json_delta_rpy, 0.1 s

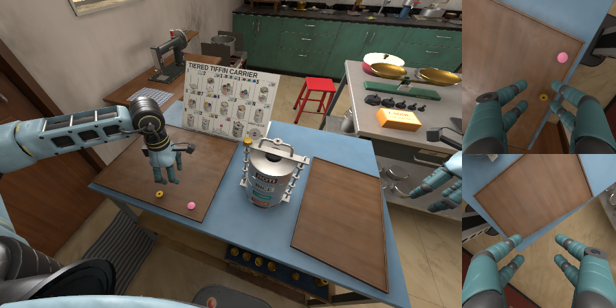R 439 -350 232, 0 0 -100, 74 -67 0, 48, tips 19 -32 131, 19 32 131, -19 33 131, -19 -32 131. L 395 291 120, 0 -1 -100, -95 -30 0, 35, tips 19 26 131, 19 -25 131, -19 -26 131, -19 26 131. Base. Head 16 48. Camera 129 22 582, 64 18 -75, 27 -96 0

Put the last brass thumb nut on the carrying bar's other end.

{"right": {"grip": 0.44}, "left": {"position": {"x": -3.6, "y": 8.3, "z": -8.1}, "rotation": {"roll": -0.2, "pitch": 0.1, "yaw": 1.8}}}
